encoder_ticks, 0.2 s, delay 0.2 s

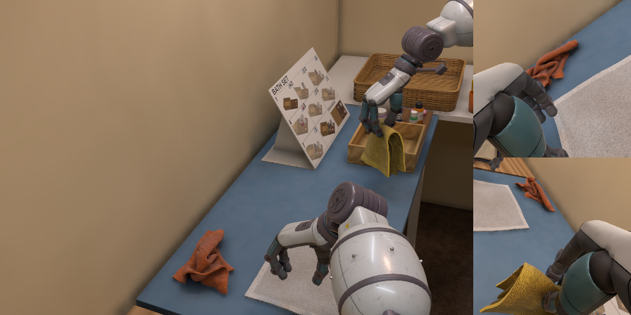R joints 4 100 0 127 86 -34 3, 533 -359 1009, -1 1 -100, 80 60 0, 5, tips 20 41 153, 30 66 155, 6 67 154. L joints 63 52 -62 127 28 -79 64, 606 149 905, 2 0 -100, -100 7 -2, 52, tips 21 -22 153, 30 -94 155, 6 -95 154. Torso joints 501. Camera 343 943 1693, 38 -77 -50, -91 -40 -8
2092,3182,2045,3497,3025,1662,2085,5,20,41,153,30,66,155,6,67,154,2770,2640,1341,3496,2362,1146,2771,52,21,-22,153,30,-94,155,6,-95,154,501

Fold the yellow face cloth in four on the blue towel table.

2116,3054,2091,3497,2978,1531,2065,0,24,66,145,29,50,148,6,60,150,2770,2640,1341,3496,2362,1145,2771,52,21,-22,153,30,-94,155,6,-94,154,500
